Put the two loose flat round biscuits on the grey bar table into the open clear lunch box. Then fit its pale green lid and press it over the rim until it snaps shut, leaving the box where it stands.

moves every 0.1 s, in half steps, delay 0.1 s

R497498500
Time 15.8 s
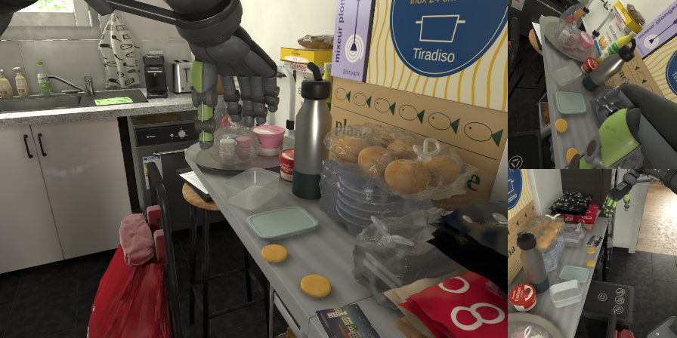C523 R493528357500600500537500593084t516498613i525600610m507602614r489602610l471598591e417491359

Ri499500500m500499500
Ri497500500m499483499r499492502l500498501
Ri494500500m499459487r498467499l501481506
Ri494500499m499451466r499446480l502457498
Ri495500499m500466462r500454457l503449477
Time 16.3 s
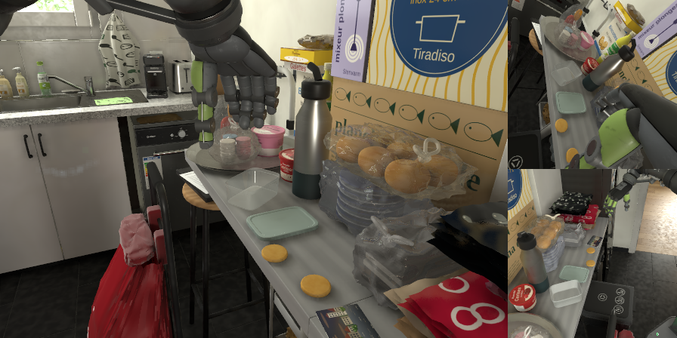C523 R493528357500600500537500593068t516498613i520600609m506564603r487570609l471579597e417491359

Rr501476455l503464464
Rm501497487l501487468
Rm501498494l500499486
Rm500499495r500501497l501500496
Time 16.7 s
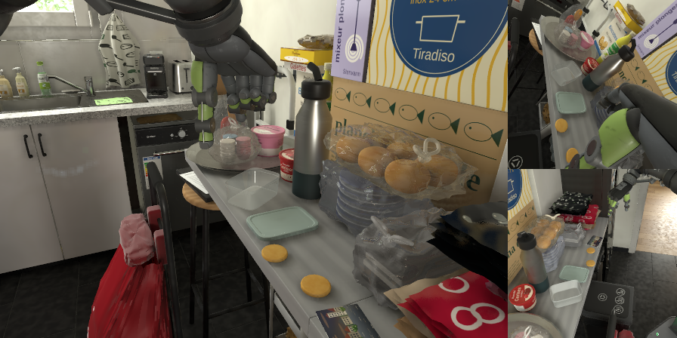C523 R493528357500600500537500593061t516498613i517600609m506550574r488546565l474544560e417491359

R502510501500500497500t500506500i499491499m500500497l500500498
R509530501496502495500t500510498i500488496r500500499
R516554502496502492500t500512494i500490495l500501498
R526576502495504486500t501510490i501495494
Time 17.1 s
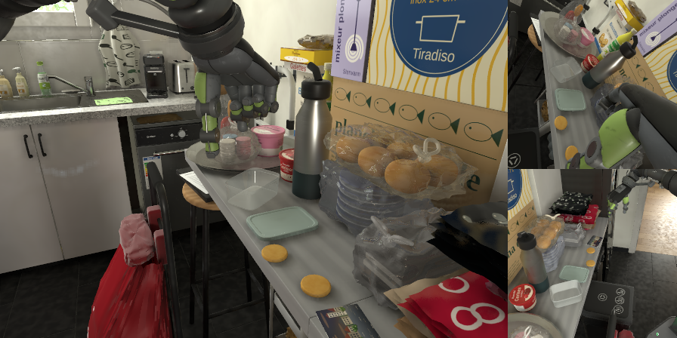C523 R495534357503600498537500593046t516507612i517588606m506550571r488546564l474544558e417492360

R529588501493504485500t501513497i501492498m500500499r500500499
R530594502493504485500t500498502i500499499m500501500r501500500
R530596502493504485500t500499498m500501500r501500500
R532594501493504485500t500504498i500496499m500500499r500500499
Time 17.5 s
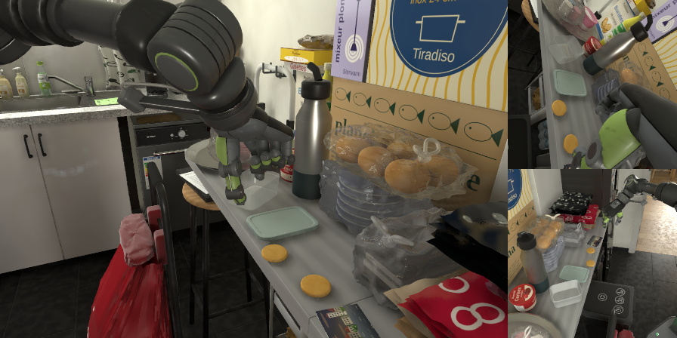C523 R503555357513599493540501592039t517513609i518585603m506550571r489546563l474544558e421497365

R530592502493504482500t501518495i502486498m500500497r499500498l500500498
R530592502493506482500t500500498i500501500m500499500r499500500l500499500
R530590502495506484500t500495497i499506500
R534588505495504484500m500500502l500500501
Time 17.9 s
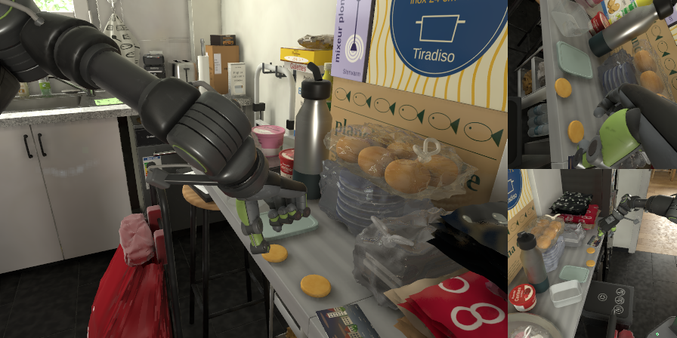C523 R511575357524596488544500590031t517519605i518582603m506550570r488546563l474543558e427503368

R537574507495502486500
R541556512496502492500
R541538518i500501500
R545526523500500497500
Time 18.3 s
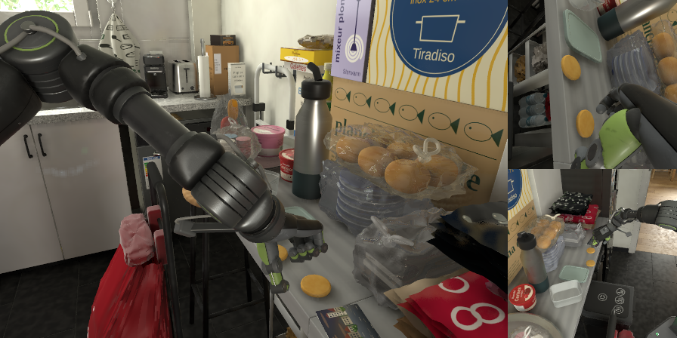C523 R520589359530594484545501589038t517514603i518586603m506550571r488546563l474544558e435510369

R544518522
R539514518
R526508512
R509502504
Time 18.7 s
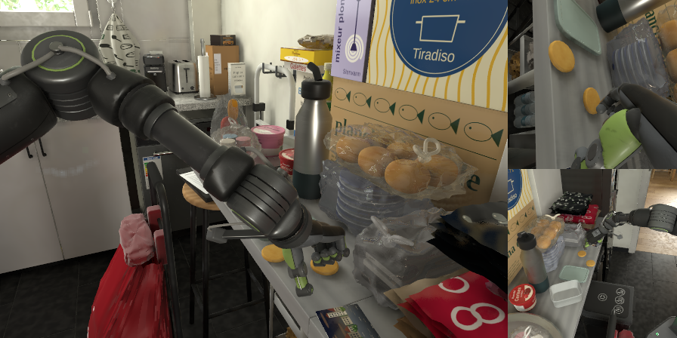C523 R528593363530594484545501589039t517513603i518586603m506550571r488546563l474544558e441515368

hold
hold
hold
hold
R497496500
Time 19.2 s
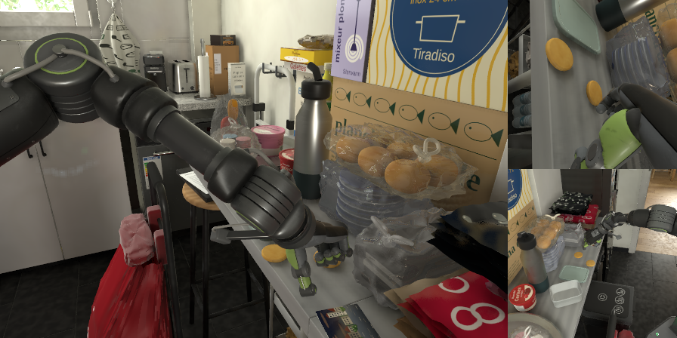C523 R528593363531594484545500589039t517513603i518586603m506550571r488546563l474544558e441515368

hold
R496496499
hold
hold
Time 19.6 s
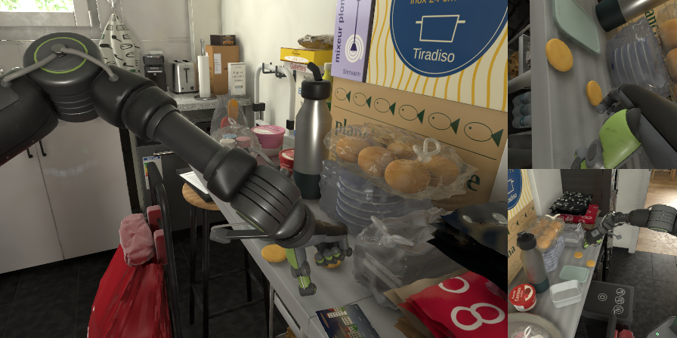C523 R528592363531594484545500589039t517513603i518586603m506550571r488546563l474544558e440515368

R496496519500502497500
R494492542498502496500
R492488566498502493500
R495488578496504492500
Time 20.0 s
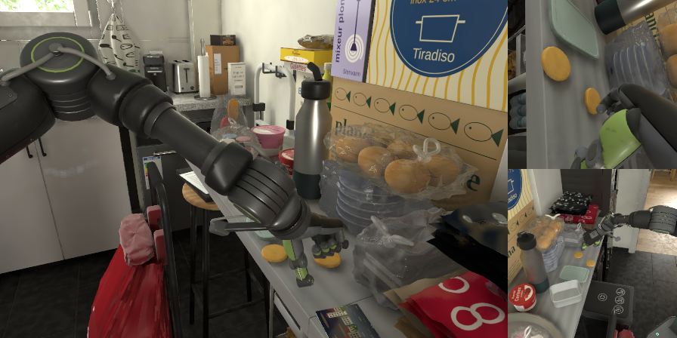C523 R528591371533593483546500589039t517513603i518586603m506550571r488546563l474544558e436515371

R516500563496504492500
R538510543
R545514520
R536510504
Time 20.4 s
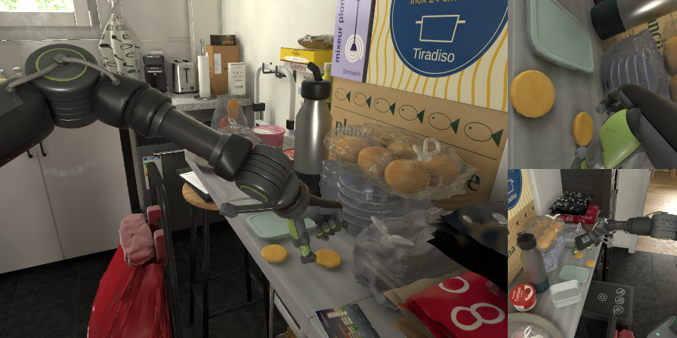C523 R534593382535591480548500588039t517513603i518587603m506550571r488546563l474544558e438520373

R516502499
hold
hold
R498498499
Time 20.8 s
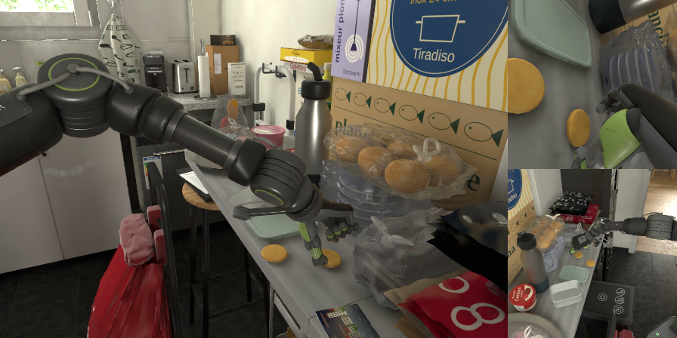C523 R536593382536591481548500588039t517513603i518587603m506550571r488546563l474544558e440522372

hold
R500510497
R500518497
R498520499
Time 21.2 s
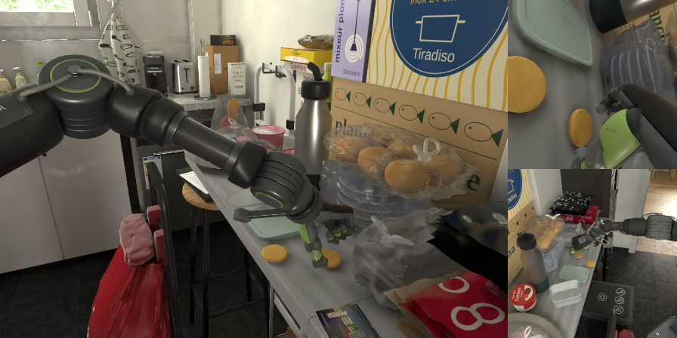C523 R537596381536591481548500588039t517513603i518587603m506550571r488546563l474544558e441523372

R498514499
R498506499
hold
hold
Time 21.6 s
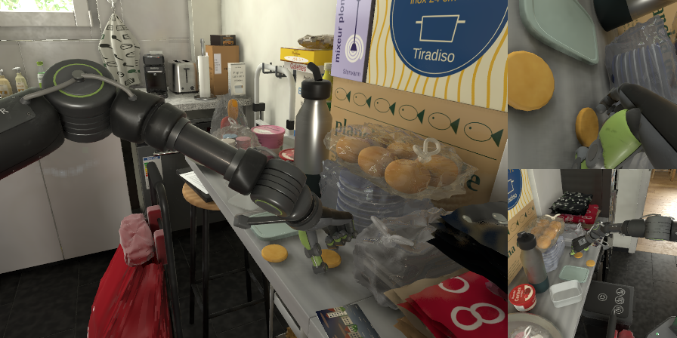C523 R537597381536591481548500588038t516514603i518587603m506550571r488546563l474544558e441524372

Rt502505495i501495495
hold
hold
Rt501504498i501497499
R498498499t500504499i500496500
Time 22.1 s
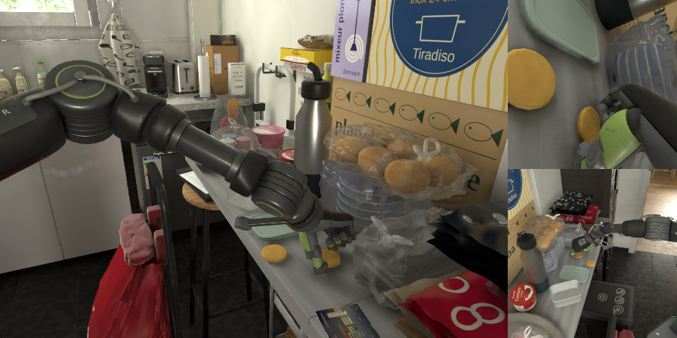C523 R537598381536591481548500588031t518519598i519581598m506550571r488546563l474544558e441524372

Rt500505499
Rt500502500i500499500
R498500499i501497499m500500499
Rt501504499i501496499m500499497r500500498l500500498
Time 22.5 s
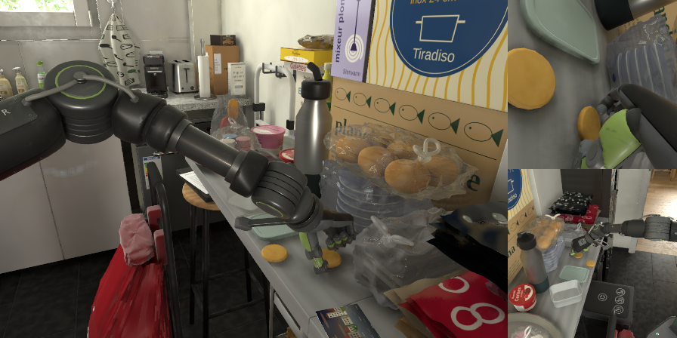C523 R537598381536591481548500588028t518521598i519580598m506550571r488546563l474544558e441524372

hold
Ri500495499r500500498l501500498
Rm500500497r500500498l501500498
Rr500500498
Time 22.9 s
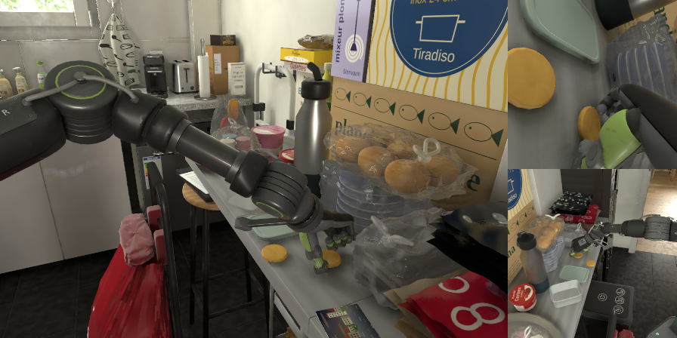C523 R537598381536591481548500588028t518520598i519579598m506549567r488546561l475544555e441524372

Rm500500497r500500498l500500498
hold
Rm500500497r500500498l500500498
R498498499
hold
R498496499m500501499r500501498l500501499
hold
R497494500
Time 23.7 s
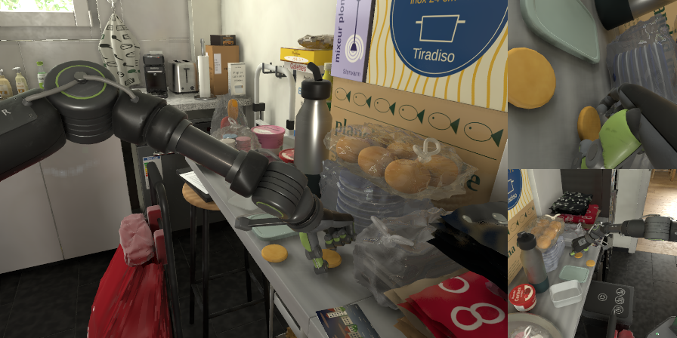C523 R537598381536591481548500588028t518520598i519579598m506550563r488547557l474544552e441524372

R496490499
R493486500
R484482498
R476478500
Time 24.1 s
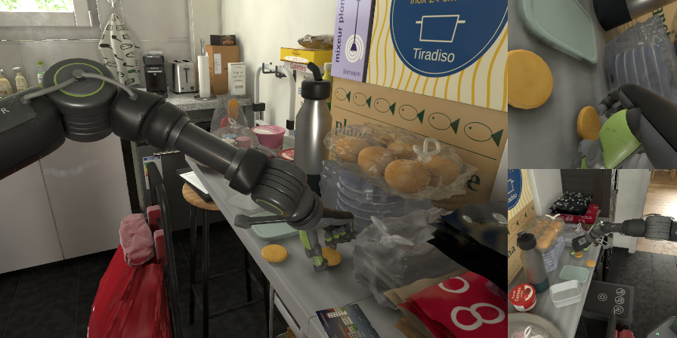C523 R537596381536591481548500588028t518520598i519579598m506550562r488547557l474545552e440522372

R471476516
R470476535
R463472557
R455468571
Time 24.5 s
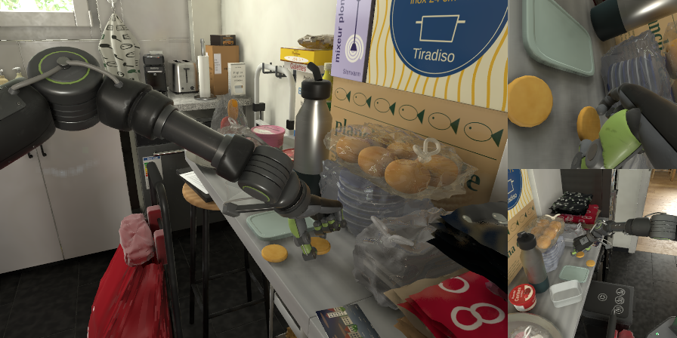C523 R531591386536591481548500588028t518520598i519579598m506550562r488547557l474545552e433519376

R453466582
R453470585500500503500
R456472587502500504500
R460476589502498504500
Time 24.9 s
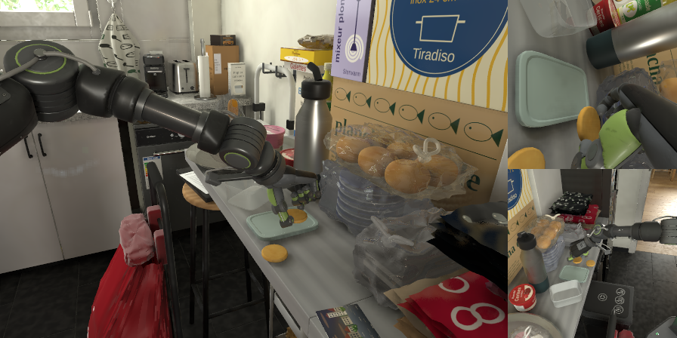C523 R521585404535592481548500588028t518520598i519579598m506550562r488547557l474545552e422518380

R460478589502498504500
R458478591504498505500
R458476591504498505500
R458480588
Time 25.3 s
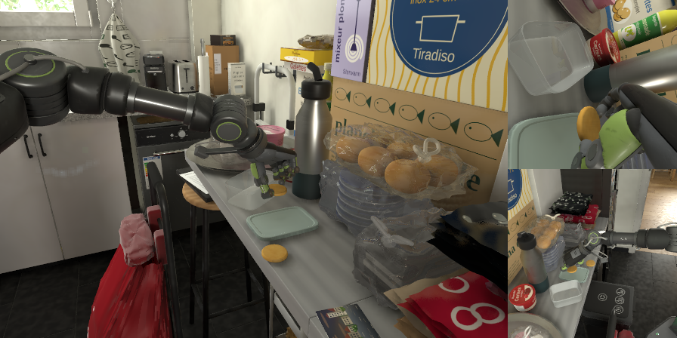C523 R513581424532593483547500588028t518520598i519579598m506550562r488547557l474545552e417522383

R460488579503500502500
R464496570
R471502553
R479504536
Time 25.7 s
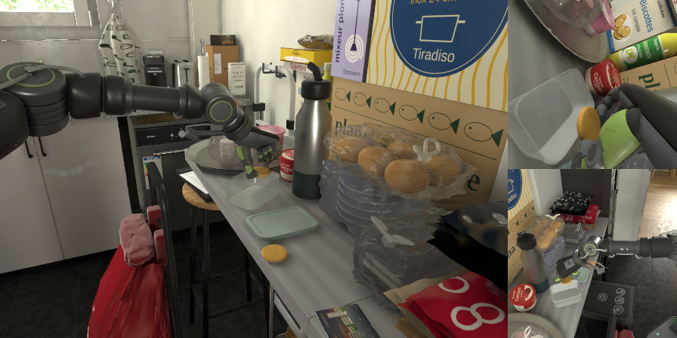C523 R505579441530594484546500589028t518520598i519579598m506550562r488547557l474545552e416527385

R487502518
hold
hold
hold
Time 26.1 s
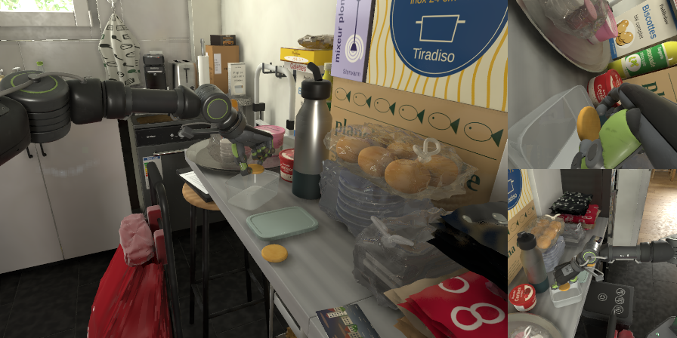C523 R503580445530594484547500589028t518520598i519579598m506550562r488547557l474545552e416528385

hold
R496514499
R494534498
R494548498
R496552499
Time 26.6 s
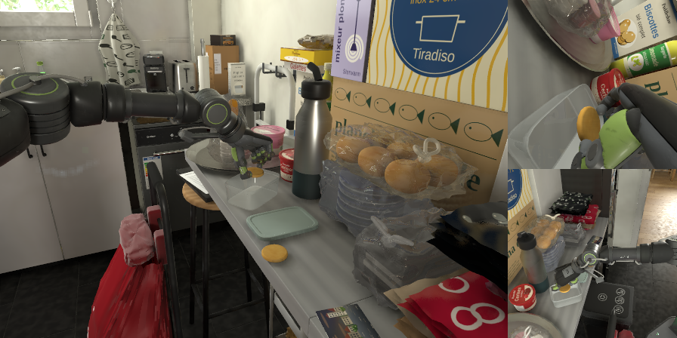C523 R503585445530594484546500589028t518520598i519579598m506550562r488547557l474545552e416531386

R497546500
R497540498
R497528498
R497518498i500497500
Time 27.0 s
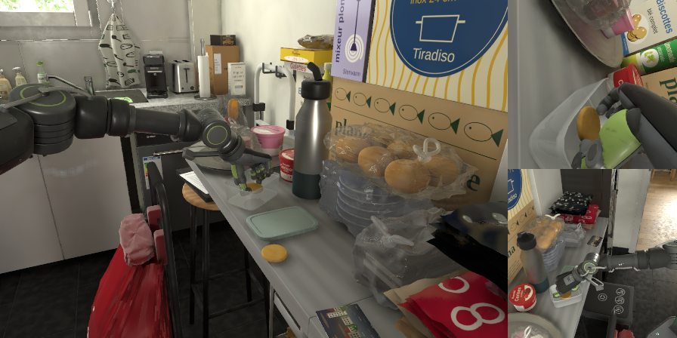C523 R502595445530594484546500589028t518520598i519579598m506550562r488547557l474545552e416534386

R498506499t500501500i500499500
R498500499t500499500i500501500
Ri500502500
Rt500497501i500503500
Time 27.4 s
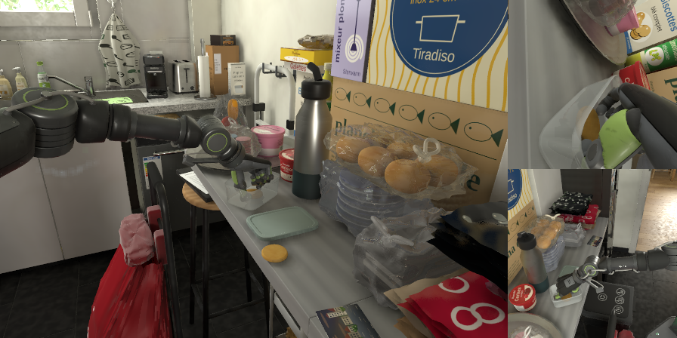C523 R502597445530594484546500589028t518520598i519579598m506550562r488547557l474545552e417535386

Rt500496502i499504501m500500501r500500501l500500501
Rt500497501m500500504r500500503l500499502
Rm500500505l500498503
Rm500500505r500500503l500499504
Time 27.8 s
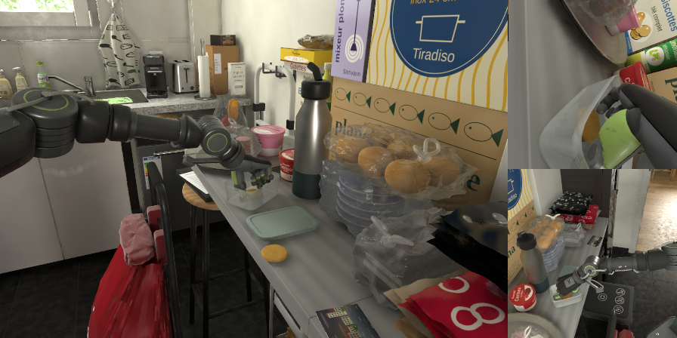C523 R502597445530594484546500589034t518517599i519583599m506550565r488547558l474544553e417535386

Rm500500504
Rm500500503r500500502
Rl500500501
Rt500501500m500500502r500499503l500500501
Rm500500501l500500501
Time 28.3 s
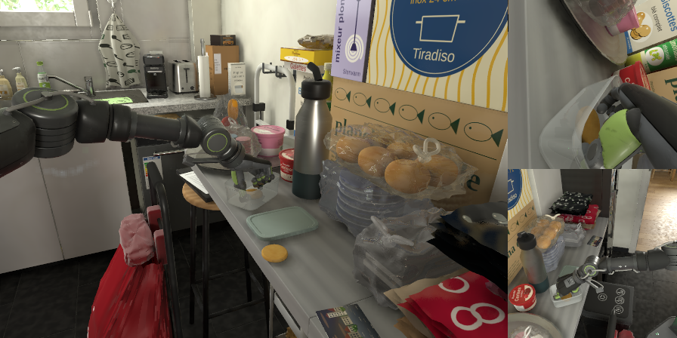C523 R502597445530594484546500589034t518517599i519583599m506550570r488547562l474544557e417535386

R498494499
R498488499
R498468499
R497446498
R496420495
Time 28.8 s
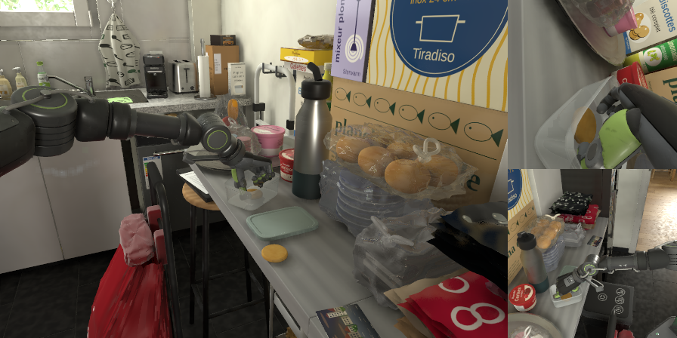C523 R503592445530594484546500589033t518517599i519583599m506550571r488546564l474544558e416532386

R498410486t499497503i499503503
R501436451500494500500i499503504
R505472412500488500500t499497503e484432481
R508496394500486500500t500498502e499418467
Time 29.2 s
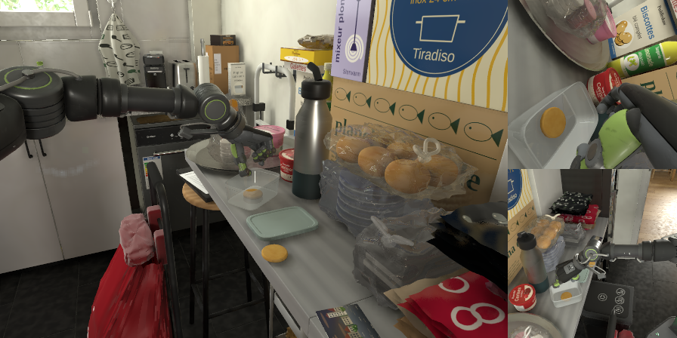C523 R503578437531594485544499590037t518515602i518586602m506550571r488546564l474544558e412521384

R504508392497484500500e514420461
R503514394497484500500t500499501
R503514394497484500500
R504512392498486499500
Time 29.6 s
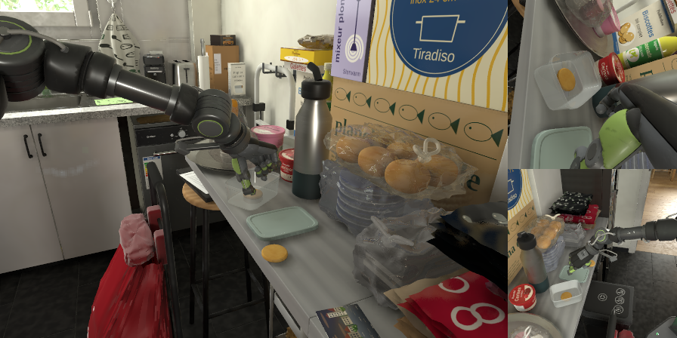C523 R505580414532594489533500594039t518513603i518586603m506550571r488546564l474544558e416506375

R504512392500486500500
R508514394499484502500
R512520405497484500500
R517532436498490499500
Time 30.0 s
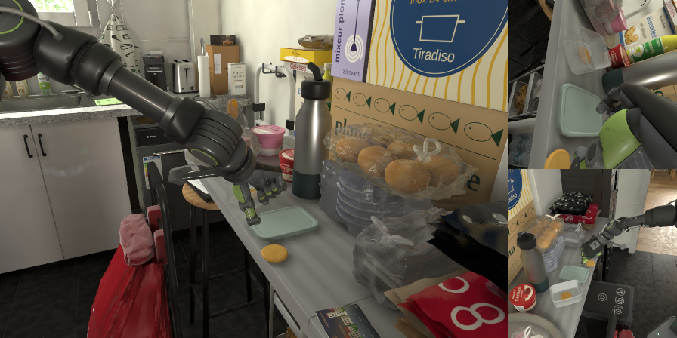C523 R506583392533594493522500597039t518513603i518586603m506550571r488546564l474544558e424501368

R523542465500496500500
R524542488
R519536501
R509520504
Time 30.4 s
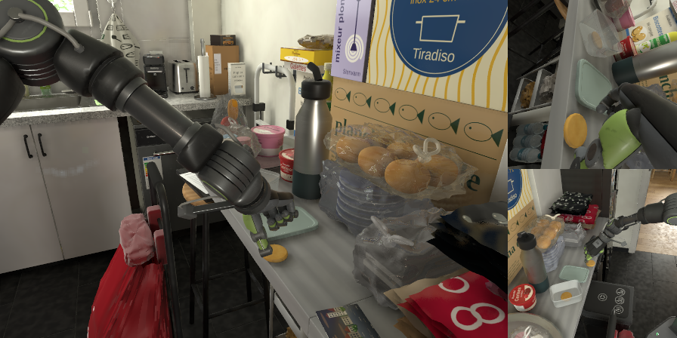C523 R512592385533594494519500598039t518513603i518586603m506550571r488546564l474544558e432505367

hold
hold
hold
R500508500
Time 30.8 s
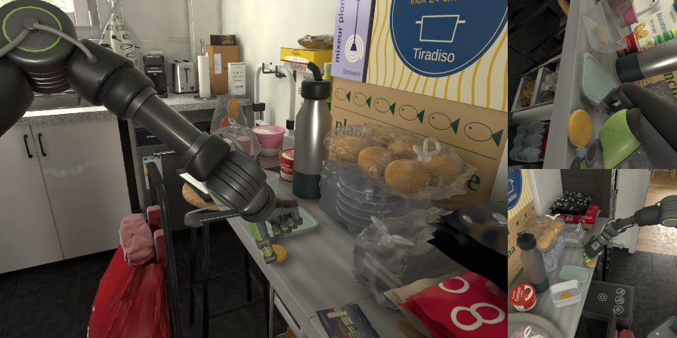C523 R512594385534594494519500598039t518513603i518586603m506550571r488546564l474544558e433506367

R500516500
R497518500
R497514500
hold
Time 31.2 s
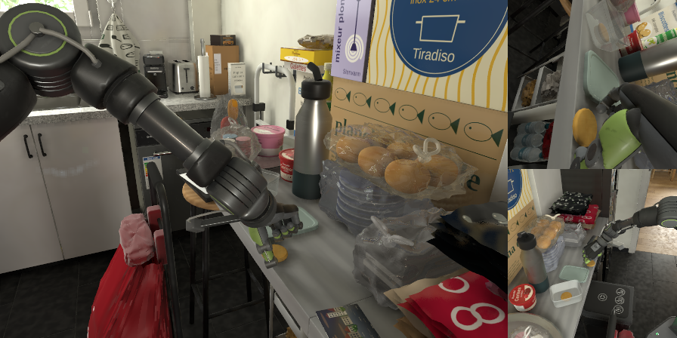C523 R513597386533594494519500598039t517513603i518586603m506550571r488546564l474544558e434507367

hold
hold
Rt501505495i501495495
R500500500
Rt501505495
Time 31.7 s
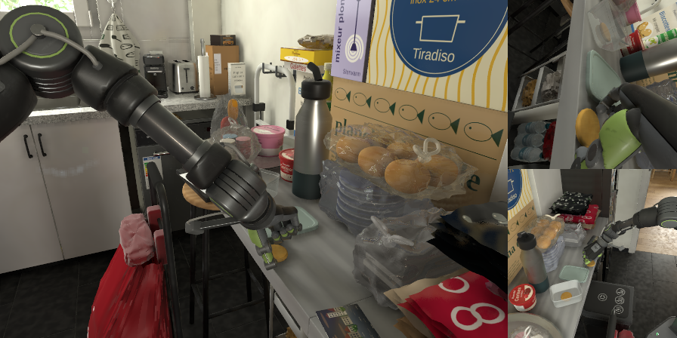C523 R512598385533594493519500598035t517516601i518584600m506550571r488546564l474544558e435508367

R498498499t501504497i501497498
R498500499t501504499i501497500
Rt500505500i500495500
Rt500505500i500495500
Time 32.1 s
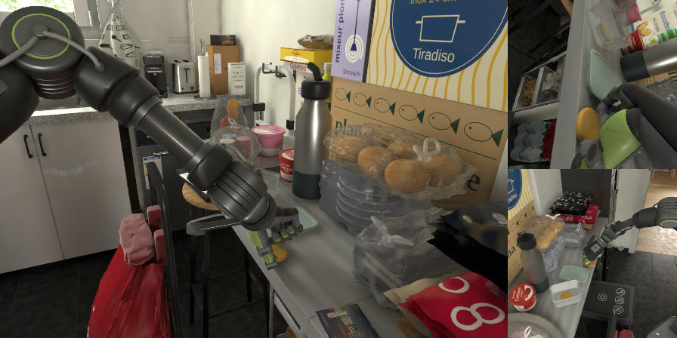C523 R513598385534594494519500598028t518520597i519580598m506550571r488546564l474544558e435508367

R498500499t500502499i500498499
Rt501504499i501496499m500500498r500500498l500500498
Rm500500497
Ri501495499r500500498l501500498
Rm500500497r500500498l501500498
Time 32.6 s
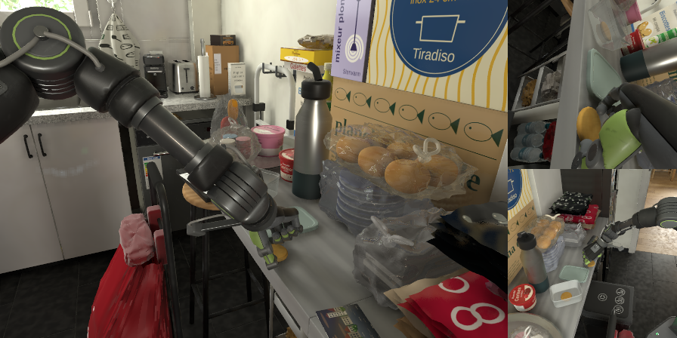C523 R513598385534594494519500598028t518521598i519580598m506550569r488546562l474544556e435508367

hold
Rm500500497r500500498l500500498
hold
Rm500500498r500500498
R498498499m500500498r500500498l500501499
hold
R498496499
R497494500m500500499r500501498l500501499
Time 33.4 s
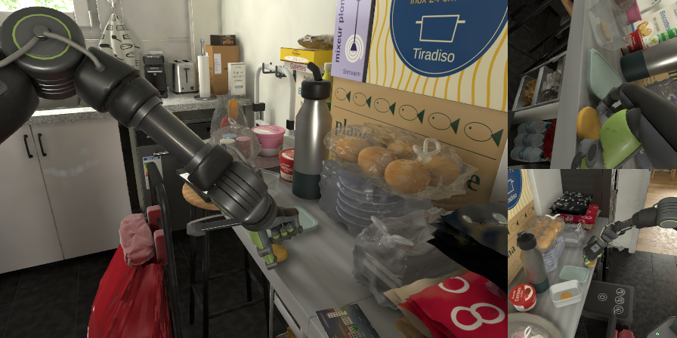C523 R513598385533594493519500598028t519521598i519579598m506550563r488546558l475545553e435508367

R497494500
R497490500
R498486499
R497482500
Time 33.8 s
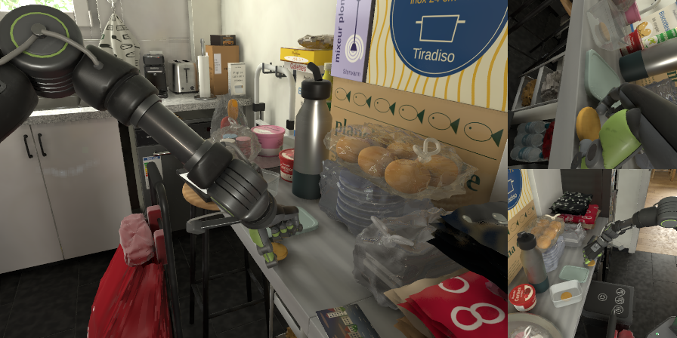C523 R513596385534594493519500598028t519521598i519579598m506550563r488547557l474545552e434507367

R496476502
R492462507
R490448517
R486434539500502500500
